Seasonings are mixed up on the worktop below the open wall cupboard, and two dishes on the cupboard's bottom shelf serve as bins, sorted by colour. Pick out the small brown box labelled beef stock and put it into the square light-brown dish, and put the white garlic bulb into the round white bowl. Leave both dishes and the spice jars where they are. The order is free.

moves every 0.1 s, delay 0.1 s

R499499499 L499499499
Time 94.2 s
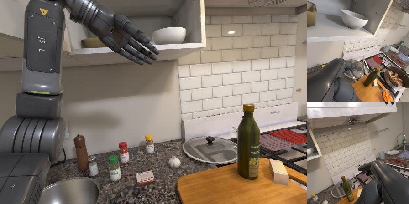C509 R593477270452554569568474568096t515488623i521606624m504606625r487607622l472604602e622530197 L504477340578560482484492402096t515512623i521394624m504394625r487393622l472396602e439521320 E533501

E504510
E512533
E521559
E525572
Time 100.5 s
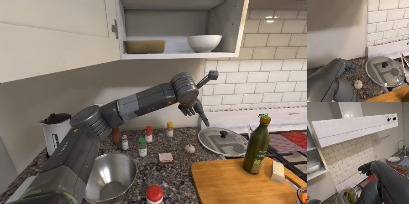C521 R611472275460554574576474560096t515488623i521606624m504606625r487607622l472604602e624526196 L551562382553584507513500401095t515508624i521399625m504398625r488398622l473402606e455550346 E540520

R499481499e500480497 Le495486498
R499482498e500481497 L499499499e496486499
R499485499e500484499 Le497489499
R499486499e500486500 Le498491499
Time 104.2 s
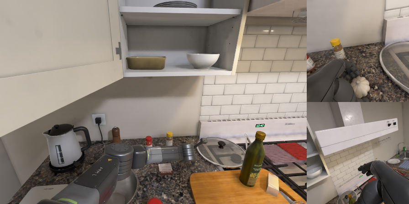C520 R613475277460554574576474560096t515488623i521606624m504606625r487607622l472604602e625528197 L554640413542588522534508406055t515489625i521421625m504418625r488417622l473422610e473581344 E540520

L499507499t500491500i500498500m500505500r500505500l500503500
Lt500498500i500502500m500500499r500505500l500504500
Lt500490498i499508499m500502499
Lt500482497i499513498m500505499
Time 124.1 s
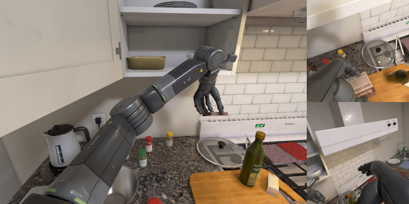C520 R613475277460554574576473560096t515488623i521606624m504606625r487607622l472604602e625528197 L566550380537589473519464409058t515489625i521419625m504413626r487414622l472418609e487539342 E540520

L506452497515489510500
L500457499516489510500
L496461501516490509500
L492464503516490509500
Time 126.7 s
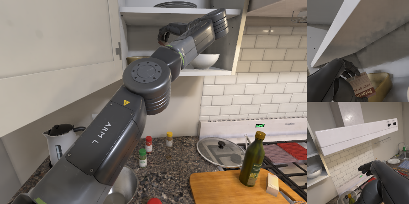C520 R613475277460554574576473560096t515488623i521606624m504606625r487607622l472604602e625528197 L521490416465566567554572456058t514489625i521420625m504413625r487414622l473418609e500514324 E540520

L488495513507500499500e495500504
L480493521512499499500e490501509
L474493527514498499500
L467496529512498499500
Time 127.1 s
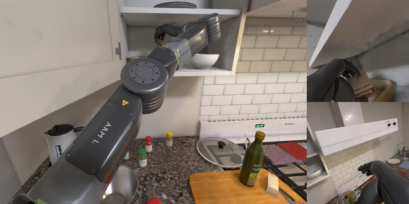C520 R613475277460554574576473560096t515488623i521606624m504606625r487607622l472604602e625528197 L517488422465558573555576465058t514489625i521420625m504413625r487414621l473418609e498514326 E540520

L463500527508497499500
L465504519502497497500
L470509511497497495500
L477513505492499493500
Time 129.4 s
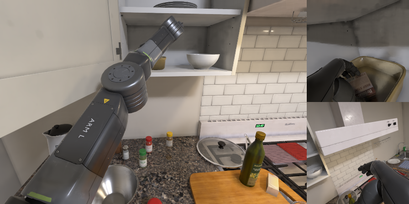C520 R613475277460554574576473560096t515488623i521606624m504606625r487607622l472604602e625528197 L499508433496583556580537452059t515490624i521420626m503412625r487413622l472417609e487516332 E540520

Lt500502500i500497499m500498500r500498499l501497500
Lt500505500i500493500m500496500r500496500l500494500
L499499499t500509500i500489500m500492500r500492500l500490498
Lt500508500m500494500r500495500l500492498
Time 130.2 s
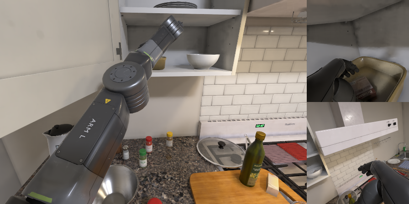C520 R613475277460554574576473560096t515488623i521606624m504606625r487607622l472604602e625528197 L498507433496582556580537452077t516498624i521407626m504406625r487406622l472405607e488516332 E540520

L500488498505498510500
L500483497508496513500t499500500
L500479495510495515500t500497500
L501477494512494515500
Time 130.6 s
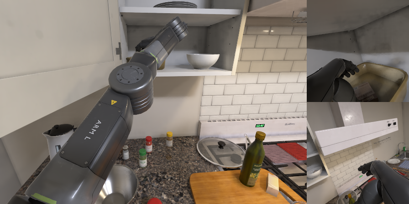C520 R613475278460554574576474560096t515488623i521606624m504606625r487607622l472604602e625528197 L498502432483577562575551458081t515503624i521407626m504406625r487406622l472405607e491517331 E540520

L503476493513494515500t500498500
L507476491514494514500
L511478488514493512500
L516481485514493510500
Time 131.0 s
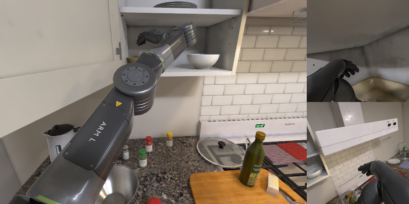C520 R613475277460554574576473560096t515488623i521606624m504606625r487607622l472604602e625528197 L500492430463559572565571475078t515500624i521407626m504406625r487406622l472405607e493517330 E540520

L522485479512494508500
L527488473510496506500
L532493467508497503500
L536497463506498501500
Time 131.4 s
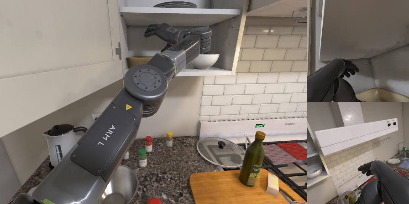C520 R613475277460554574576474560096t515488623i521606624m504606625r487607622l472604602e625528197 L509486422453543577559580491078t515500624i521407626m504406625r487406622l473405607e497518328 E540520

L541501460
L542503458
L543505458499500499500
L541506460498500498500
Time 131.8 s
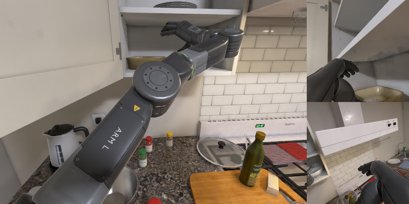C520 R613475277460554574576473560096t515488623i521606624m504606625r487607622l472604602e625528197 L526487406451539578559581495078t515500624i521407626m504406625r487406622l473405607e503515323 E540520

L538507462497501498500
L534506465497501499500
L526504472497501499500
L519504480497501499500
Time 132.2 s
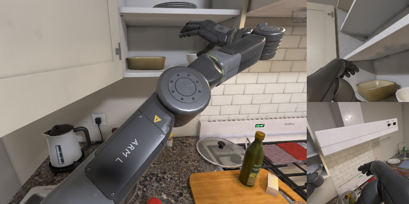C520 R613475277460554574576474560096t515488623i521606624m504606625r487607622l472604602e625528197 L540489393453542577560580493078t515500624i521407626m504406625r487406622l473405607e514517315 E540520

L510502487
hold
hold
hold
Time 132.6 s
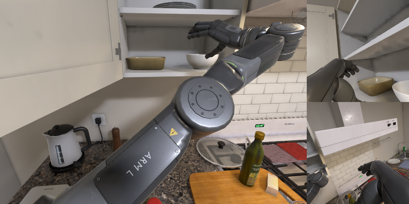C520 R612475278460554574576474560096t515488623i521606624m504606625r487607622l472604602e625528198 L546490388454545577560579490078t515500624i521407626m504406625r487406622l473405607e522521309 E540520

hold
hold
hold
hold
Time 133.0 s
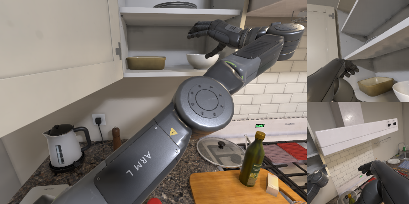C520 R613475278460554574576473560096t515488623i521606624m504606625r487607622l472604602e625528197 L546490388454545577560579490078t515500624i521407626m504406625r487406622l473405607e522521309 E540520

hold
hold
hold
hold
hold
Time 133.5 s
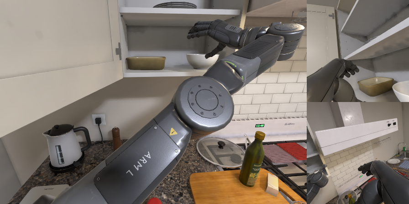C520 R613475278460554574576473560096t515488623i521606624m504606625r487607622l472604602e625528197 L546490388454545577560579490078t515500624i521407626m504406625r487406622l473405607e522521309 E540520

L498500499
hold
hold
hold
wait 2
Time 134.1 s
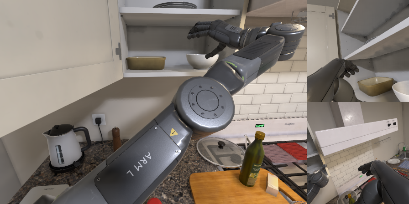C520 R613475278460554574576473560096t515488623i521606624m504606625r487607622l472604602e625528197 L547490388454545577560579490078t515500624i521407626m504406625r487406622l473405607e522521309 E540520

done
